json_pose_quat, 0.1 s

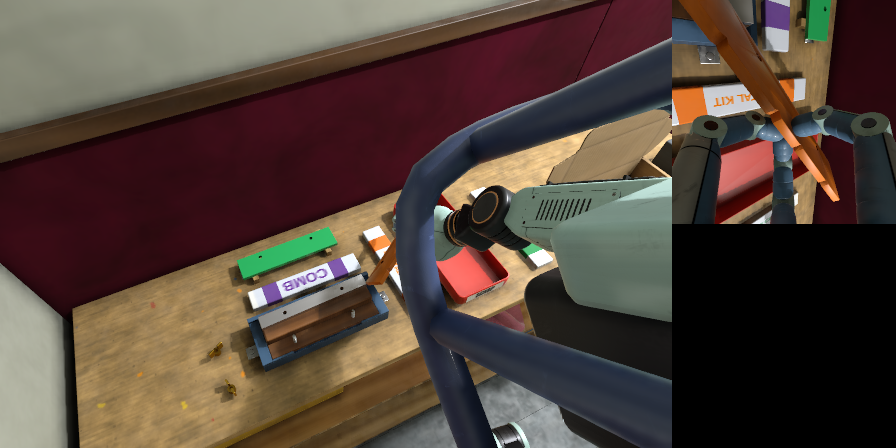R 433 107 125, 55 25 -79, 81 -40 44, 4, tips 0 -7 132, 14 8 133, -6 2 133. Base. Camera 2 374 783, 61 -18 -77, -31 -95 -3
{"arm": {"position": [0.433, 0.107, 0.125], "rotation": [0.059, 0.774, 0.545, 0.316], "gripper": 0.004, "thumb": [0.000, -0.007, 0.132], "index": [0.014, 0.008, 0.133], "middle": [-0.006, 0.002, 0.133]}, "base": [0.000, 0.000, 0.000]}

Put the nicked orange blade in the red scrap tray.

{"arm": {"position": [0.438, 0.084, 0.123], "rotation": [0.046, 0.737, 0.611, 0.285], "gripper": 0.000, "thumb": [0.000, 0.000, 0.127], "index": [0.002, 0.001, 0.125], "middle": [0.005, -0.003, 0.124]}}
